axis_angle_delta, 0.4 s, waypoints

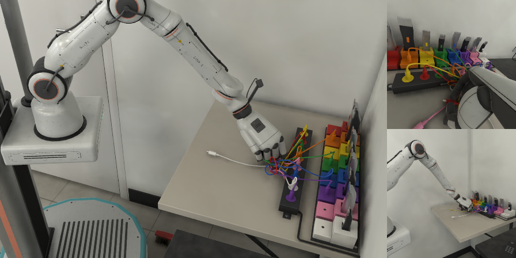R 778 -81 0, 32 18 -93, 49 -87 0, 0, tips 25 51 154, 26 79 156, 9 62 97, -14 58 86, -30 57 78. Base. Camera 392 -1119 919, 8 79 -61, 100 -9 2

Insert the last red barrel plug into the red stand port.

position: 0.1 0.1 0.3; thumb: 0.1 1.1 -0.5; index: 0.2 -1.0 -0.5; middle: 0.0 0.1 -0.7; ring: 0.0 0.1 -0.6; little: -0.1 0.2 -0.5
